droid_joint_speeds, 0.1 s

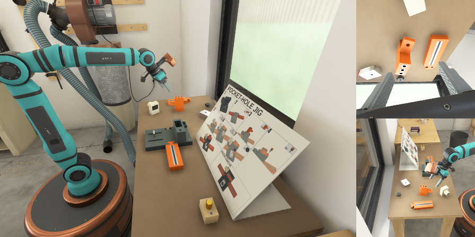R joints -26 -10 106 4 54 -8, 598 275 158, 41 26 -87, -54 84 0, 80. Camera 684 -712 512, -2 86 -50, 100 0 -4

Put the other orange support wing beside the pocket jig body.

[-0.33, 0.26, -0.02, -0.53, -0.19, 1.06, 0.27]
